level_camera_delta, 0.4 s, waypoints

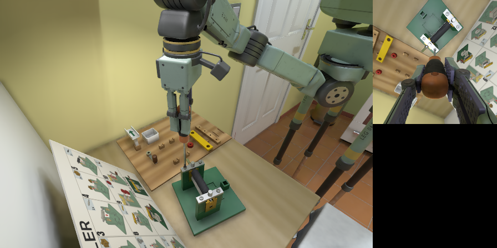R -9 243 322, 0 100 0, -36 0 -93, 31. Base. Camera 532, -1 62 78, 100 1 0

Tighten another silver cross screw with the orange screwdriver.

R500504500500490500469 B500500500
